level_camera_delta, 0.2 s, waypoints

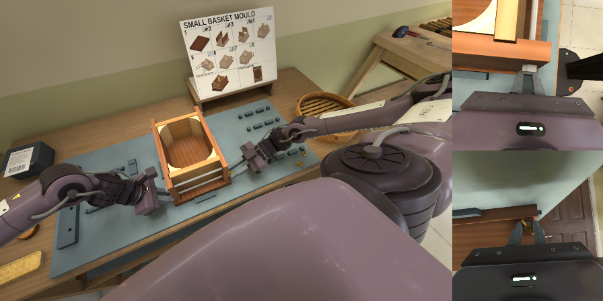R 23 569 288, -79 50 -35, 39 -2 -92, 23. L -194 569 193, 46 87 20, 41 0 -91, 16. Base. Head -35 56. Camera 639, 0 83 56, 100 0 0

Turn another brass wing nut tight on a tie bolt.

R500499501526483512499 L501501500500500500484 B500500500 E501500
